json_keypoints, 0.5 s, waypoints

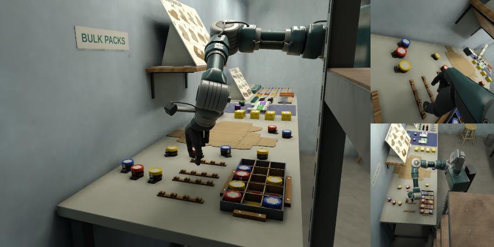R 491 -25 80, 0 -1 -100, 39 -92 1, 30, tips 15 16 124, 15 78 125, 7 44 74, -10 40 66, -21 39 59. Base. Camera 427 739 367, 11 -97 -23, -99 -11 -3
{"arm": {"points": [490.9, -23.7, 200.3, 481.5, -2.5, 80.0, 500.7, -48.5, 80.7], "thumb": [15.5, 16.0, 124.1], "index": [14.8, 78.1, 125.2], "middle": [6.6, 43.6, 73.8], "ring": [-9.7, 39.8, 65.9], "little": [-21.4, 39.1, 59.5]}, "base": [0.0, 0.0, 0.000]}

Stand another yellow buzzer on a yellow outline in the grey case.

{"arm": {"points": [611.6, -33.5, 186.7, 605.4, -11.7, 66.2, 619.3, -59.9, 67.2], "thumb": [15.6, 16.3, 124.1], "index": [14.9, 77.7, 125.3], "middle": [6.6, 43.7, 73.9], "ring": [-9.7, 39.9, 65.9], "little": [-21.0, 39.1, 60.0]}, "base": [0.1, 0.0, 0.000]}
